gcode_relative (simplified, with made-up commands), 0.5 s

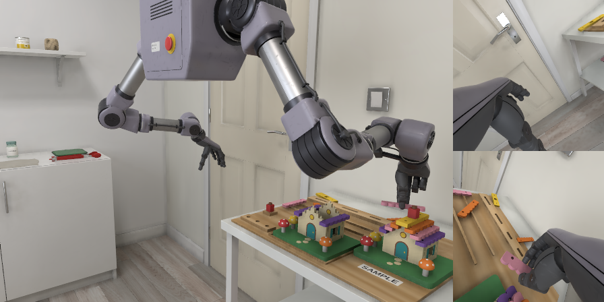R 437 -393 927, 0 -1 -100, 90 43 -1, 17, tips 15 28 125, 22 60 125, 5 60 125, -12 43 55, -28 40 51. L 329 387 892, 0 1 -100, -100 0 0, 96, tips 15 12 123, 26 -105 124, 5 -106 125, -16 -106 122, -40 -102 103. Base. Camera -496 -839 1237, 58 79 -18, 81 -59 1

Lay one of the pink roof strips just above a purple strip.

T1 G91 G1 X-89.4 Y59.1 Z9.1 A0.1 B1.1 C37.1 S1.6
